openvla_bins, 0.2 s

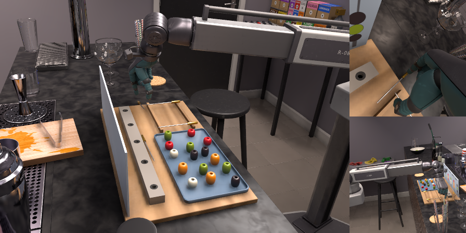R -104 -74 1009, 13 92 36, -58 -23 78, 35, tips 15 11 122, 15 86 122, 6 36 87, -8 32 78, -19 32 71. Base. Camera 471, 4 -88 -47

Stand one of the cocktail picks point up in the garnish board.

128 126 130 142 106 118 73 128 129 128 128 122 129 128 128 128 128 128 128 128 128 128 128 128 128
